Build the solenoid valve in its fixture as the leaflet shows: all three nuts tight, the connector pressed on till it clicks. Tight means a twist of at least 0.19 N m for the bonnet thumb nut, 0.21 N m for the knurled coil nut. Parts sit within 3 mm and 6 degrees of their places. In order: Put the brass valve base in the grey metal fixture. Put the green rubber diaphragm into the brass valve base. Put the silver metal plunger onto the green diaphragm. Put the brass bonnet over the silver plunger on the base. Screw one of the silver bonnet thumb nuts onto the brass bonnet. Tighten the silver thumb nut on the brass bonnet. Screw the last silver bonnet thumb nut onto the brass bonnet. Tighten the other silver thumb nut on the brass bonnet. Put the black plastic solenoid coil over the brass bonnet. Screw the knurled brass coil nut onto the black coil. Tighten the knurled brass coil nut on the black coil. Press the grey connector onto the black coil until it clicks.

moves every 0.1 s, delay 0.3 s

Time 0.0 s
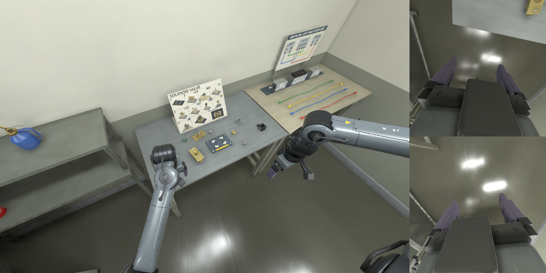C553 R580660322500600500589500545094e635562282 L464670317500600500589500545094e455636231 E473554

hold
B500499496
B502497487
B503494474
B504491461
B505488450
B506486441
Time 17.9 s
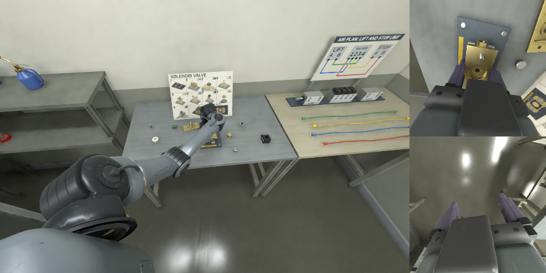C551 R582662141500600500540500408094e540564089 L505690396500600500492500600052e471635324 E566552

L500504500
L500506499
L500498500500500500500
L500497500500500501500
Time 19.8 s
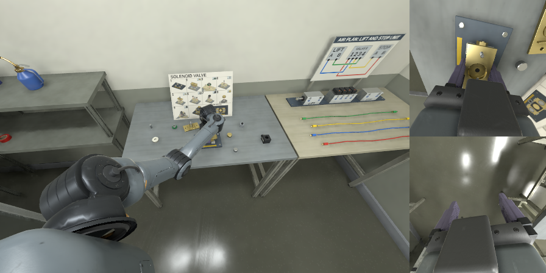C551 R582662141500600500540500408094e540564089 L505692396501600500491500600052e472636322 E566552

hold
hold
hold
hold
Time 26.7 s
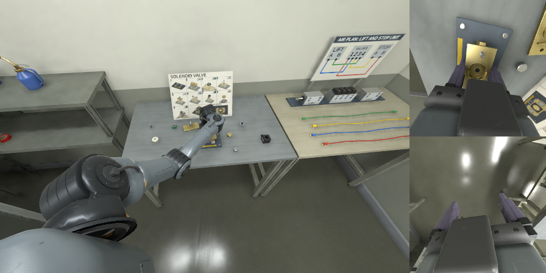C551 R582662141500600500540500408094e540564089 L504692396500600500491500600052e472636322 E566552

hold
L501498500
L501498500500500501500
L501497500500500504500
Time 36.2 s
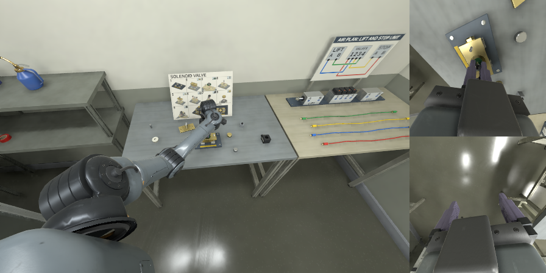C551 R582662141500600500540500408094e540564089 L505684396500600500546500589012e465637324 E566552

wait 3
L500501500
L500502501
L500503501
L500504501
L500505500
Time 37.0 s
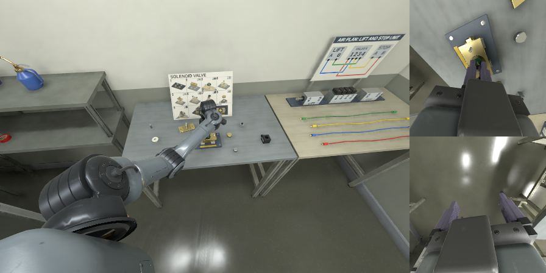C551 R582662141500600500540500408094e540564089 L505684396500600500546500589012e465637324 E566552

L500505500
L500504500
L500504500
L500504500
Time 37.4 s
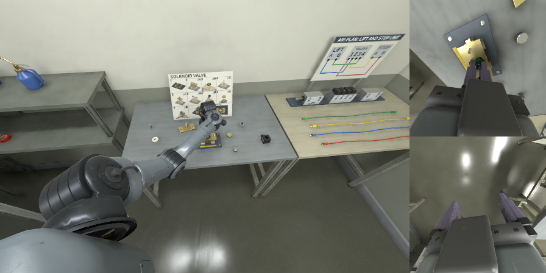C551 R582662141500600500540500408094e540564089 L505686396500600500546500589012e466638323 E566552

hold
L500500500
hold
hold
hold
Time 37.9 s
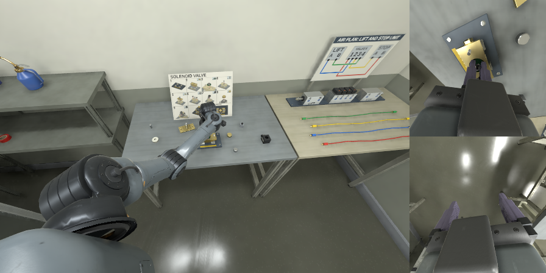C551 R583662141500600500540500408094e540564089 L505688396500600500546500589012e467638323 E566552

hold
hold
L500500500500500500511
hold
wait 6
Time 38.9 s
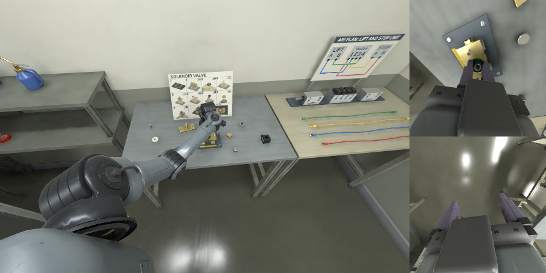C551 R582662141500600500540500408094e540564089 L505687396500600500546500589023e467638323 E566552

L495486503
L487473508500500500505
L471474518502500499500
L459482525503500499500
L452491526502500499500
L450498526502500500500
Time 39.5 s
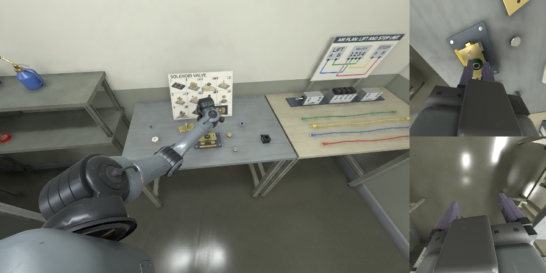C551 R582662141500600500540500408094e540564089 L500680399500600501547499588023e463637325 E566552

L448503524500500501500
L447505521
L446505519498500501500
L445506516497500501500
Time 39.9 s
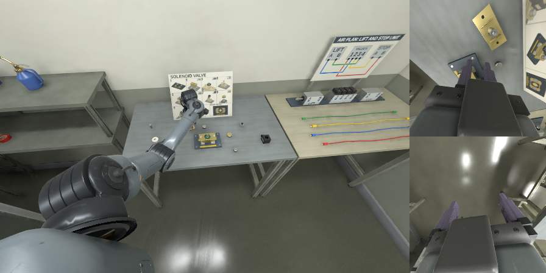C551 R583662141500600500540500408094e540564089 L479677411501600504547496588028e456635329 E566552

L445505515
L445505513
L444505510
L444504509
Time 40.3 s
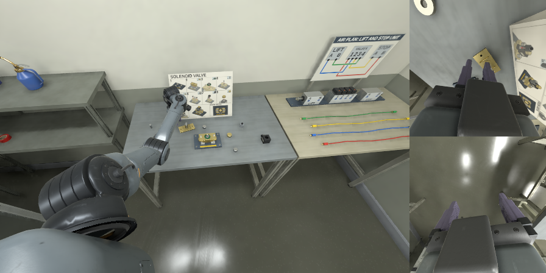C551 R583662141500600500540500408094e540564089 L455680419501600500547500589028e451631334 E566552

L445504507
L448504504
L456506502
L466508501
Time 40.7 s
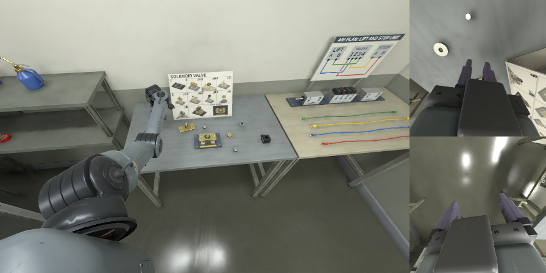C551 R582662141500600500540500408094e540564089 L430682424501600500547500588028e444627338 E566552

L479510500
L490510500
L497506500
hold
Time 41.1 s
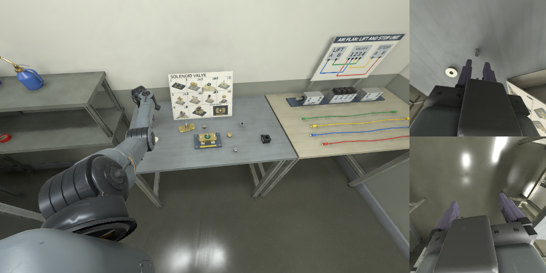C551 R582662141500600500540500408094e540564089 L412685425501600500547500588028e437622341 E566552

hold
L497511501
L496522502
L498521502
